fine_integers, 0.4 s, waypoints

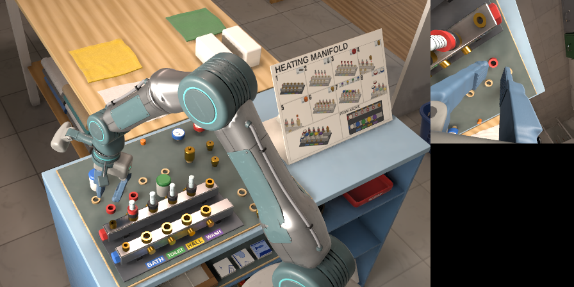R 562 229 87, 11 11 -99, 71 68 16, 28. Base. Camera -330 502 1172, 59 -40 -70, -52 -85 5
56219,22862,8718,12041,28302,2298,2824,0,0,0

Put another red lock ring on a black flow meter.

56286,22745,2354,12008,28230,2427,2814,15,16,1
